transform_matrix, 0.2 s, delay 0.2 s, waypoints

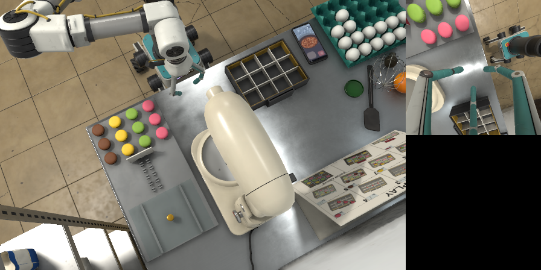R 481 -120 102, -2 4 -100, -62 78 5, 58, tips 0 -35 199, 31 18 199, -31 18 199. Base. Camera 966 -275 1189, -26 11 -96, 48 87 -3
matrix: -0.781 -0.624 -0.025 0.481 -0.624 0.780 0.038 -0.120 -0.005 0.045 -0.999 0.102; gripper: 0.058; thumb: 0.000 -0.035 0.199; index: 0.031 0.018 0.199; middle: -0.031 0.018 0.199
base: 0.000 0.000 0.000

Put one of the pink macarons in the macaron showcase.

matrix: -0.697 -0.717 -0.013 0.454 -0.718 0.696 0.015 -0.226 -0.002 0.020 -1.000 0.099
